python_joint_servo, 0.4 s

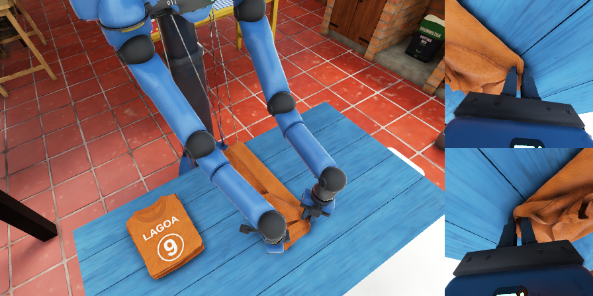R joints -8 50 40 10 -89 -50, 690 -93 796, -1 17 -99, -84 53 10, 15. L joints -11 47 46 10 -90 -42, 677 60 798, 0 -17 -98, 80 59 -10, 14. Torso joints 598. Base. Camera 863 -331 1676, -56 27 -79, 51 86 -7
right.servo_j([-0.136, 0.870, 0.690, 0.171, -1.545, -0.864])
right.gripper.move(0.015)
left.servo_j([-0.193, 0.819, 0.795, 0.172, -1.578, -0.733])
left.gripper.move(0.014)
torso.move(0.598)
base.move(0.000, 0.000, 0.000)

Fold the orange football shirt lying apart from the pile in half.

right.servo_j([-0.141, 0.855, 0.711, 0.171, -1.550, -0.859])
right.gripper.move(0.009)
left.servo_j([-0.198, 0.807, 0.810, 0.169, -1.582, -0.720])
left.gripper.move(0.008)
